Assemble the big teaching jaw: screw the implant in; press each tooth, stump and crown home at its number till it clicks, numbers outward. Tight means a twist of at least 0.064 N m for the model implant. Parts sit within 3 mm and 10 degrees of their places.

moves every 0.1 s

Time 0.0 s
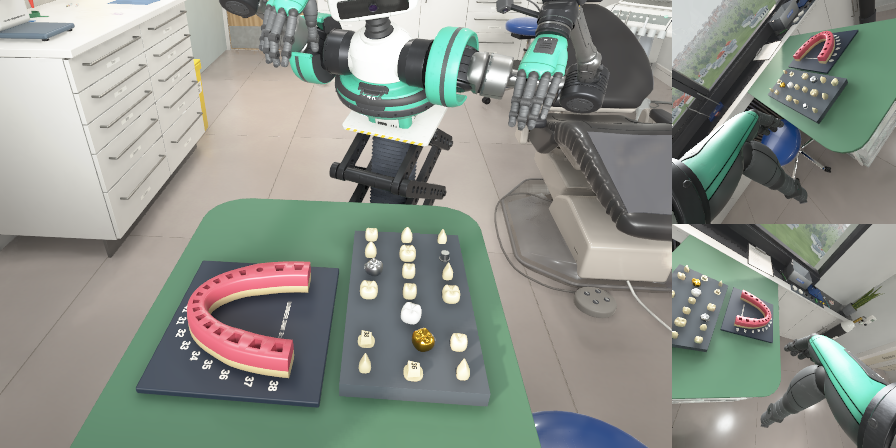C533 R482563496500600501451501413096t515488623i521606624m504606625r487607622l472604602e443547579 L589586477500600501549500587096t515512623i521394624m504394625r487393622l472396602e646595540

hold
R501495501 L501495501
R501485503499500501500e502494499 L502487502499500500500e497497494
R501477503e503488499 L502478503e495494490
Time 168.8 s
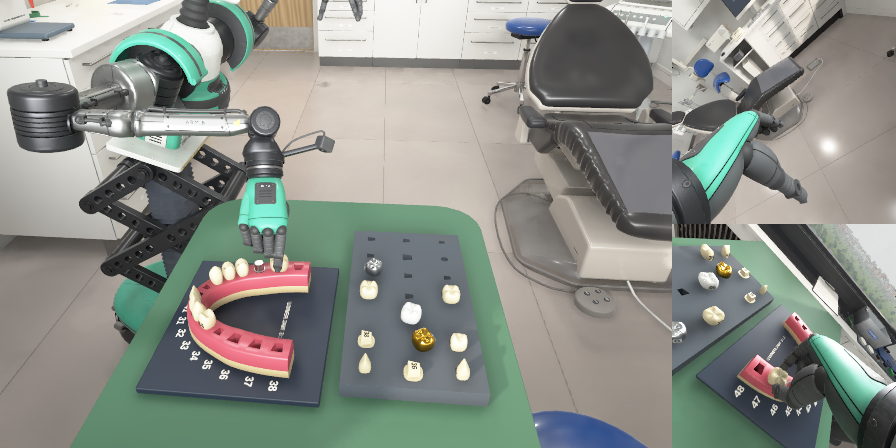C533 R475628419500600500508500400012t514527624i515564626m506545562r490542556l478541551e388570434 L503578659500600499401500511096t515512623i521394624m504394625r487393622l472396602e429592686

R500509500
R500511500500500500500t503518495r500501499
R500514500
hold
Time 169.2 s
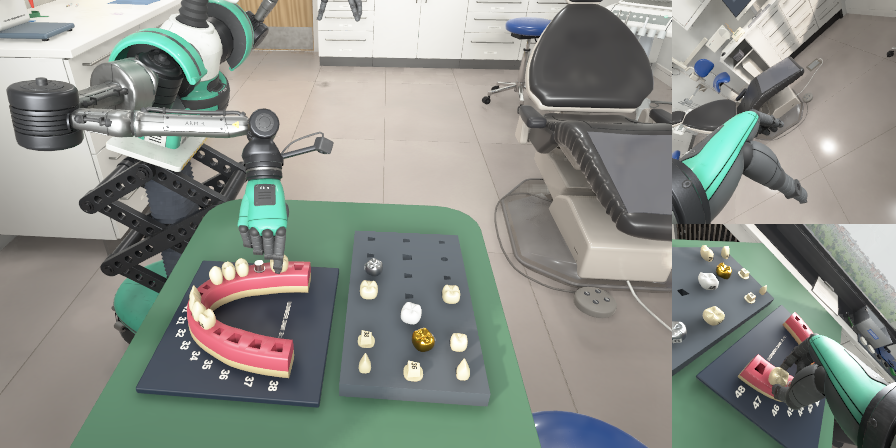C533 R475629419501600499508499400012t514527624i515564626m506545562r490543556l478541551e388570434 L502578659500600499401500511096t515512623i521394624m504394625r487393622l472396602e429592686

hold
R500508499
R500504500
R500500500
R500497500
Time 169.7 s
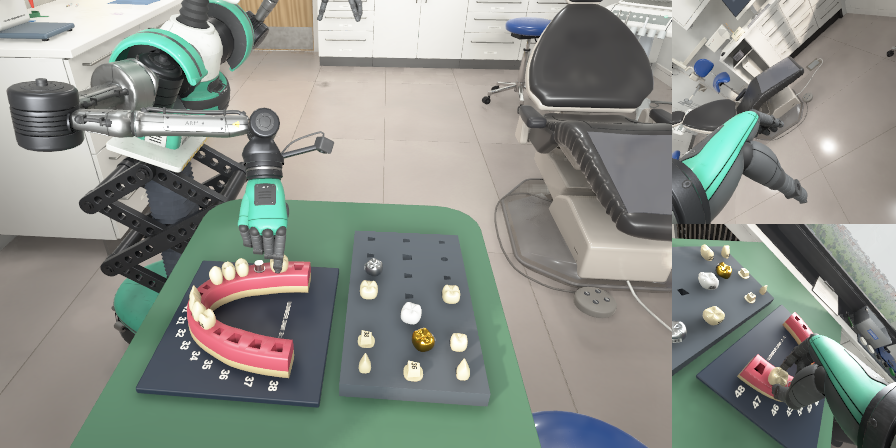C533 R475629419500600500508500400012t514527624i515564626m506545562r490543556l478541551e388570434 L503578659500600499401500511096t515512623i521394624m504394625r487393622l472396602e429592686

R500497500
hold
Rt502519495
hold
Rt501514496i502486495
Rt501505499i501495499
Rt500499500i500501500
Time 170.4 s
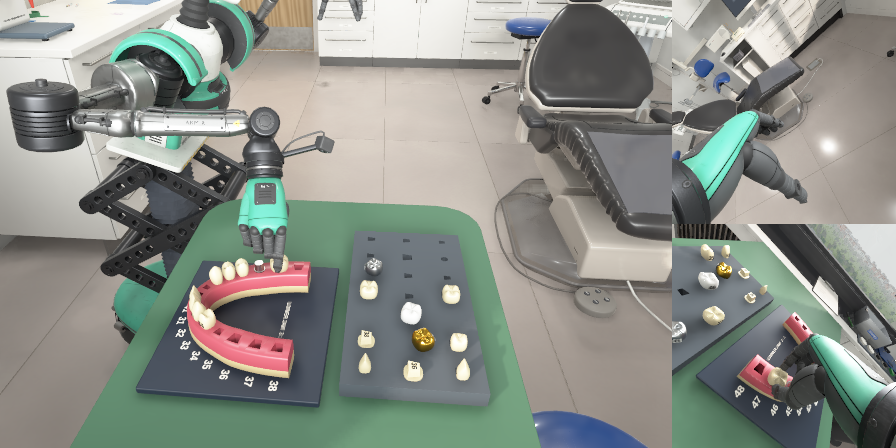C533 R475628419500600500508500400013t515526625i515565626m506545562r490543556l478541551e388570434 L503578659500600499401500511096t515512623i521394624m504394625r487393622l472396602e429592686

R500498500t500499500i500501500
R500498500t500498500i500502500
Rt500498500i500502500
Rt500495500i500506500m500500502r500499501l500499501
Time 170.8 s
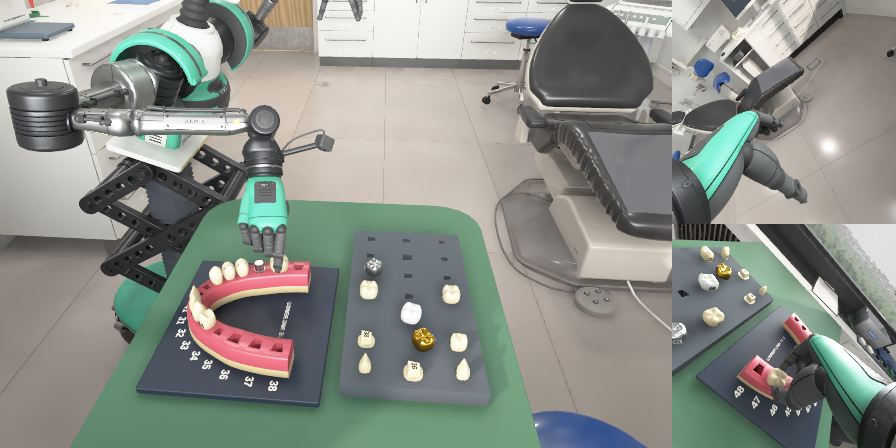C533 R475628419500600500508500400017t514524625i515567626m506545562r490543556l478541551e388570434 L503578659500600499401500511096t515512623i521394624m504394625r487393622l472396602e429592686

Rt501494500i500508500m500499506r500499502l501498503
Rt501496500m500500507r500498506l501498505
Rm500500506r500499504
Rm500500505
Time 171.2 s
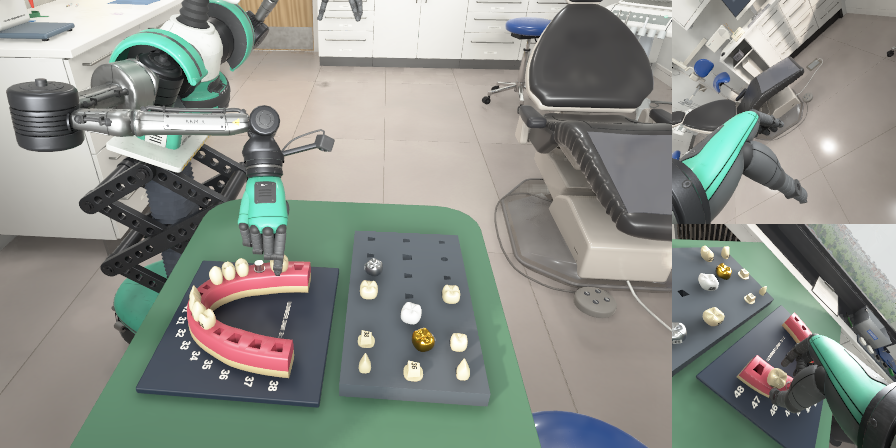C533 R475628419500600500508500400025t515519625i515575626m506544570r490541561l479539556e388570434 L503578659500600499401500511096t515512623i521394624m504394625r487393622l472396602e429592686

Rm500499504r500500505l500500502
R500499500i500499500m500499503
R500492500t500501500m500500502l500500502
R501484500500499500500
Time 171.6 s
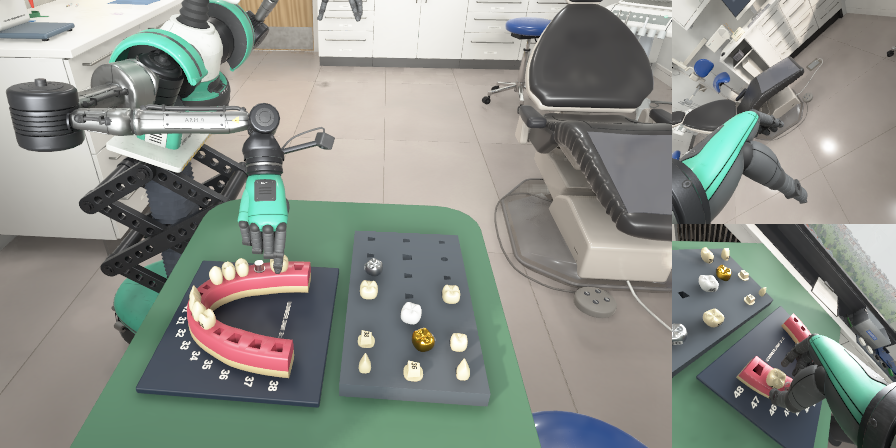C533 R476626419500600500508500400024t515519625i515574626m506543574r490540565l478539558e388570434 L503578659500600499401500511096t515512623i521394624m504394625r487393622l472396602e429592686

R507478499500495500500r500500501l501500502
R515478498500490500500
R526484496500485500500
R533492494500482500500
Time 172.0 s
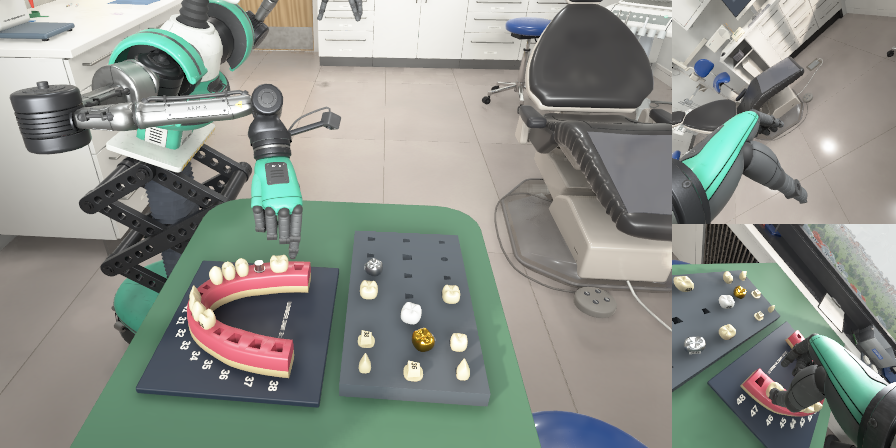C533 R483618418500600500523500403024t515520625i515574626m506544574r490540566l479539560e390571433 L503578659500600499401500511096t515512623i521394624m504394625r487393622l472396602e429592686

R537497494500480500500
R537499494500480500500
R537500494500480499500
R537500494500480499500
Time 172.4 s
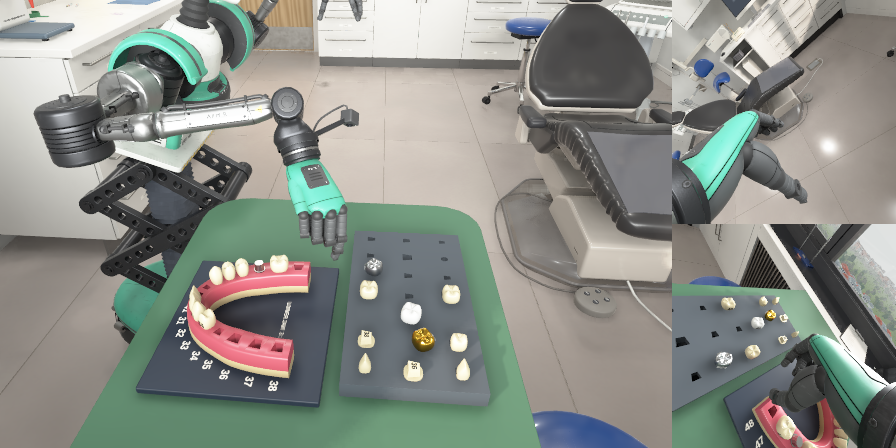C533 R498618415500600500550501413024t515520625i515574626m506544574r490540566l479539560e399575432 L503578659500600499401500511096t515512623i521394624m504394625r487393622l472396602e429592686

R537501494500480499500
R537501494500480499500
R538502494499480499500
R538502494499480499500
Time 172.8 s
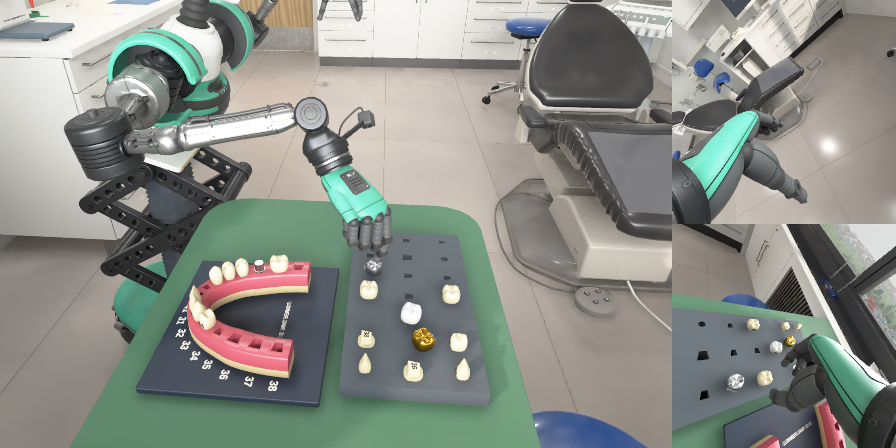C533 R514619413499600500572501430024t515520625i515574626m506544574r490540566l479539560e409581431 L503578659500600499401500511096t515512623i521394624m504394625r487393622l472396602e429592686

R537504495500480500500
R537504495500480499500
R537505494500480499500e531509507
R537506494500481499500e535507509
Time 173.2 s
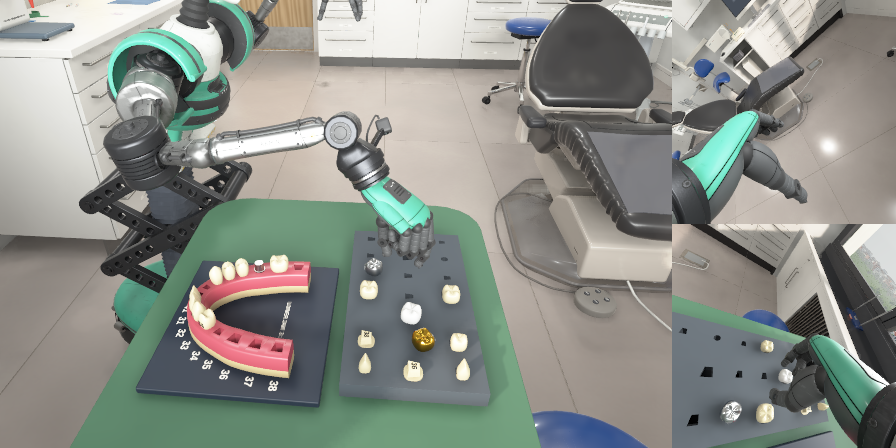C533 R529620410499600501588501453024t515520625i515574626m506544574r490540566l479539560e422586433 L503578659500600499401500511096t515512623i521394624m504394625r487393622l472396602e429592686

R537506494500481499500
R536509494499480499500
R535511494499480499500
R531514495499481499500
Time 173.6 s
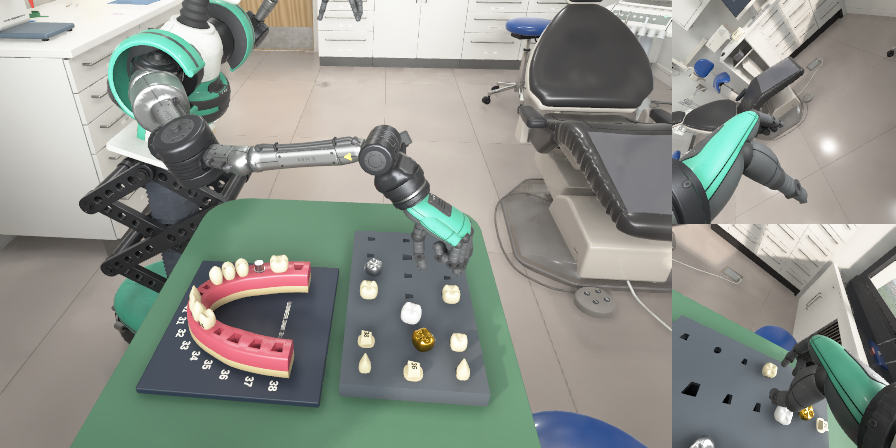C533 R543625408499600501598501479024t515520625i515574626m506544574r490540566l479539560e439588439 L503578659500600499401500511096t515512623i521394624m504394625r487393622l472396602e429592686

R522515497500486499500
R512514499500491499500
R505509499499495499500
hold
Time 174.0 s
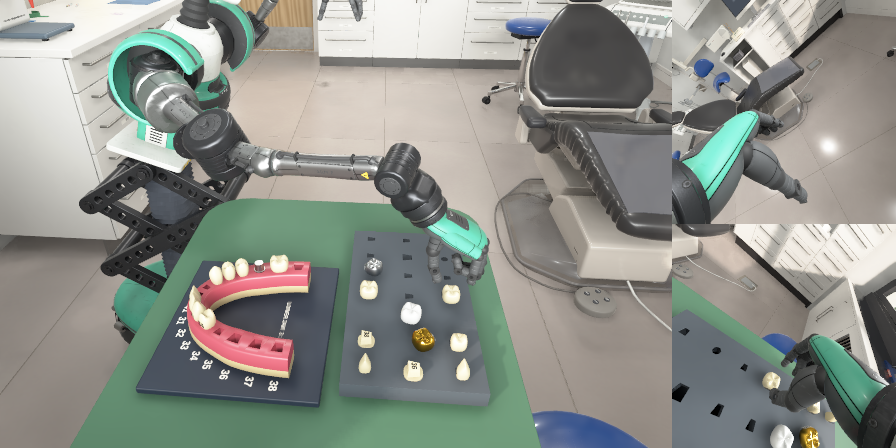C533 R548630407500600500600500491024t515520625i515574626m506544574r490540566l479539560e450588446 L503578659500600499401500511096t515512623i521394624m504394625r487393622l472396602e429592686

hold
hold
R499503499500501500500
R499507499
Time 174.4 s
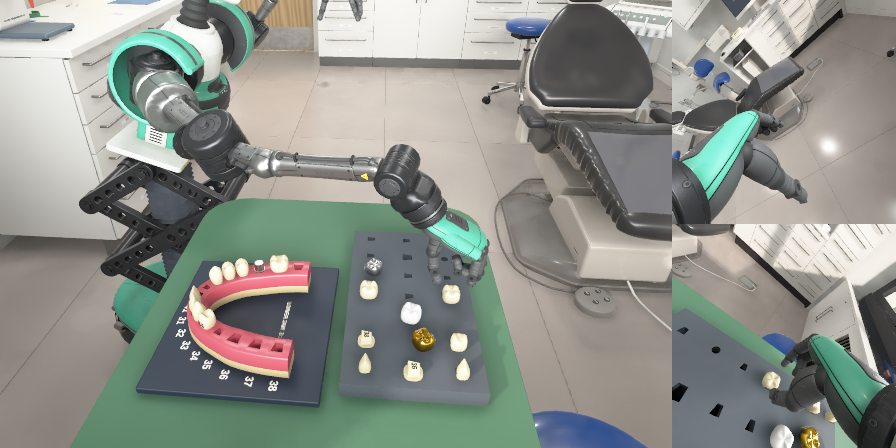C533 R548630407500600500600500491024t515520625i515574626m506544574r490540566l479539560e449588446 L503578659500600499401500511096t515512623i521394624m504394625r487393622l472396602e429592686

R499511499
R500513500
R500512500
R500509500
